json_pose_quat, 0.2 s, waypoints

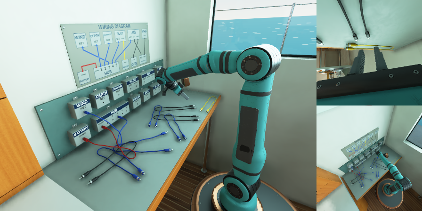R 485 -287 79, -54 -46 -71, 65 -76 0, 24. Camera 107 696 531, 47 -76 -44, -86 -51 -4
{"arm": {"position": [0.485, -0.287, 0.079], "rotation": [0.131, 0.867, 0.318, -0.360], "gripper": 0.024}}

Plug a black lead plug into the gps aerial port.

{"arm": {"position": [0.482, -0.290, 0.075]}}
